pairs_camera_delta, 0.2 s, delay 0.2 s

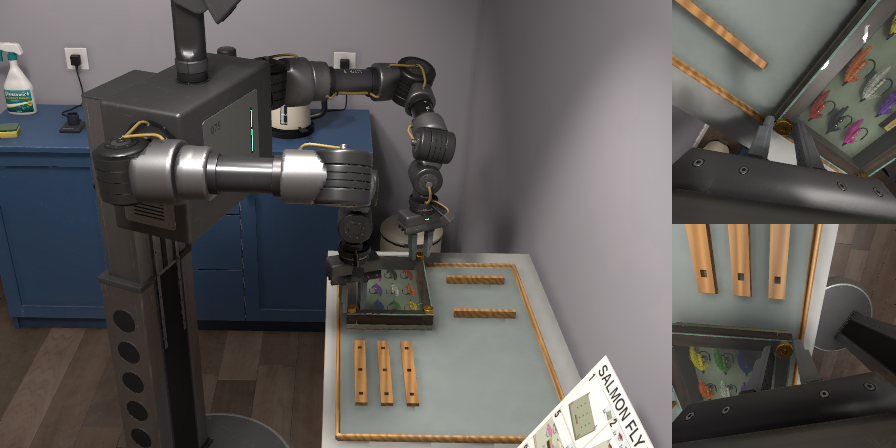R 36 177 1679, -1 88 48, -95 13 -27, 29. L 205 71 1878, -1 88 48, -91 19 -36, 29. Base. Camera 1850, 1 -88 -48

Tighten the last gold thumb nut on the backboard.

R: position x=-1 y=+1 z=+1 rotation rx=+0.8 ry=-43.4 rz=-23.8 grip=-29 | L: position x=+0 y=+0 z=+1 rotation rx=+0.7 ry=-43.2 rz=-23.8 grip=-29 | base forward=+0 left=+0 turn_left=+0.0
